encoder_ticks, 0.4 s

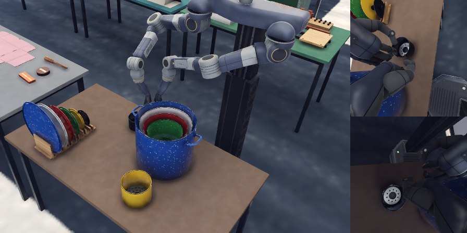R joints 92 67 -116 94 75 -69 -128, 323 -410 192, 38 -28 -88, -60 65 -46, 0, tips 51 86 77, 21 99 126, 4 97 125, -12 98 123, -41 111 97. L joints -56 70 -102 41 74 -67 59, 198 -284 194, -28 39 -88, -66 59 47, 3, tips 50 -87 77, 21 -97 127, 4 -111 125, -14 -118 118, -30 -109 99. Torso joints 724. Base. Camera 1435 623 1345, -63 -44 -64, -60 80 5
3099,2813,726,3112,2897,1263,594,0,51,86,77,21,99,126,4,97,125,-12,98,123,-41,111,97,1414,2843,891,2512,2885,1291,2718,3,50,-87,77,21,-97,127,4,-111,125,-14,-118,118,-30,-109,99,724,0,0,2048

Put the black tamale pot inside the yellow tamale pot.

3099,2813,726,3112,2897,1263,594,0,51,86,77,21,99,126,4,97,125,-12,98,123,-41,112,96,1414,2843,891,2512,2885,1291,2718,9,49,-87,75,21,-105,124,4,-118,124,-14,-119,118,-30,-109,98,724,0,0,2048
